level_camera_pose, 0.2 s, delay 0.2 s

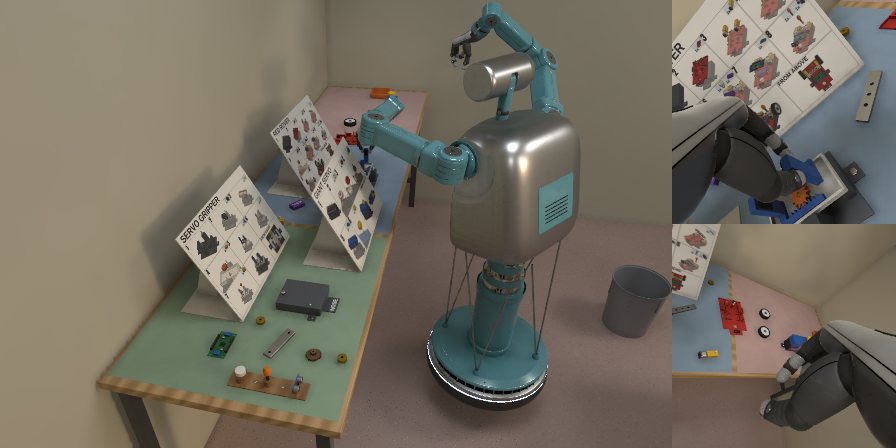R 469 573 1942, 0 100 0, -60 0 80, 15, tips 15 26 124, 15 67 125, 6 44 74. L 103 876 1834, 0 100 0, 97 0 -23, 6, tips 16 -32 124, 16 -61 126, 6 -45 65. Base. Camera 996, -1 56 83, 100 2 0
R617643736500600500440500580015t500500500i500500500m500500500 L526719709500600500597500477006t500500500i500500500m500500500 B500500500

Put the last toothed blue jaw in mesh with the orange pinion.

L526722708494600495597504476000t501494498i500507498
